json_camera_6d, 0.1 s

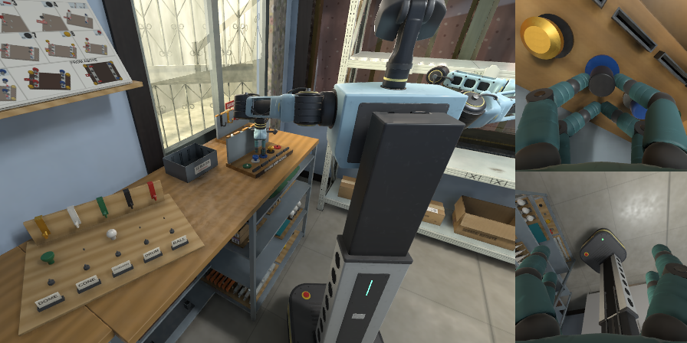R 700 -187 1095, 0 86 52, 71 37 -60, 112, tips 19 -66 131, 19 66 131, -19 66 131, -19 -66 131. L 13 -113 1375, -1 86 52, -2 52 -86, 23, tips 18 20 131, 19 -19 131, -19 -7 127, -19 6 127. Base. Camera 676, 0 -86 -52
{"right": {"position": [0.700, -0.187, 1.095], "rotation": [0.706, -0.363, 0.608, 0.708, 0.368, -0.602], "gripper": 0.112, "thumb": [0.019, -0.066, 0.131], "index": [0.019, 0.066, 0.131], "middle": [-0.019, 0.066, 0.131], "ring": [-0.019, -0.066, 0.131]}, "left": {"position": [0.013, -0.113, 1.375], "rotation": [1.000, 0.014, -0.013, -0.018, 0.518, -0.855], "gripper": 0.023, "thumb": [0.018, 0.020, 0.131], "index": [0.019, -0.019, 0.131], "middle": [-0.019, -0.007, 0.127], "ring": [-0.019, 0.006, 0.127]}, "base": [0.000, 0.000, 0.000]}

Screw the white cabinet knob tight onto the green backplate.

{"right": {"position": [0.700, -0.187, 1.095], "rotation": [0.706, -0.364, 0.607, 0.708, 0.368, -0.603], "gripper": 0.112, "thumb": [0.019, -0.066, 0.131], "index": [0.019, 0.066, 0.131], "middle": [-0.019, 0.066, 0.131], "ring": [-0.019, -0.066, 0.131]}, "left": {"position": [0.018, -0.111, 1.373], "rotation": [0.970, -0.121, 0.209, 0.241, 0.502, -0.830], "gripper": 0.031, "thumb": [0.018, 0.024, 0.131], "index": [0.019, -0.024, 0.131], "middle": [-0.019, -0.012, 0.127], "ring": [-0.019, 0.011, 0.127]}, "base": [0.000, 0.000, 0.000]}
